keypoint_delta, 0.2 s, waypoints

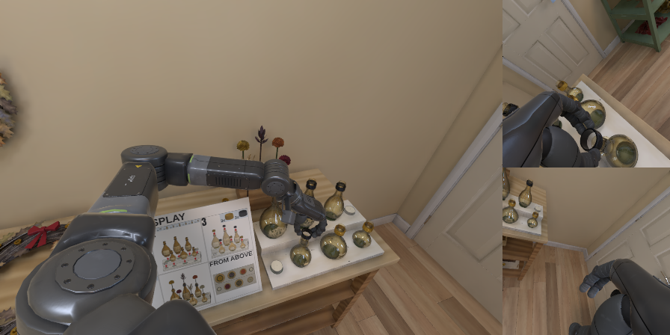R 533 229 -98, 0 100 0, 30 0 95, 43, tips 15 18 124, 24 76 126, 7 76 125, -10 40 66, -21 39 60. L 162 517 374, 0 100 0, -100 0 -2, 26, tips 15 -27 124, 24 -68 125, 6 -68 125, -11 -43 56, -22 -41 51. Base. Head 43 37. Camera 1495, 0 60 80, 100 0 0

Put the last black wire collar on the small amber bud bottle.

R500500500501500504499501496t500501500i500499500r500500500l500500499 L499503499516501501485501501t500497499i500504499m500503499r500501501l501501502 B500500500 E499500
